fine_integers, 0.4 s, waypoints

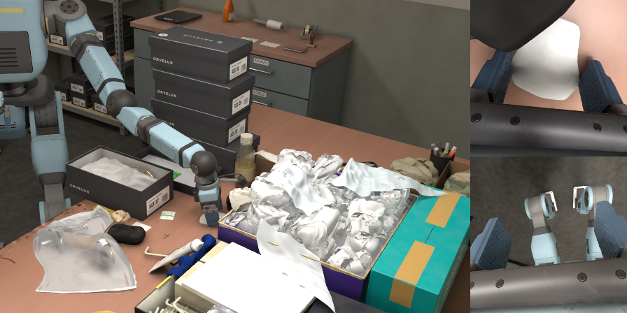R 509 44 244, 0 0 -100, 0 -100 0, 94. L 734 679 17, 7 21 -98, 96 -29 0, 77. Camera 2137 364 963, -86 23 -46, 23 97 4
50859,4439,24379,-31409,3,-12,9400,73350,67861,1731,-24099,-17909,-2688,7712

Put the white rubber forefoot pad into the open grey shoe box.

50920,4497,24334,-31416,2,1,9400,73507,66070,5093,-24212,-17812,-2727,6824
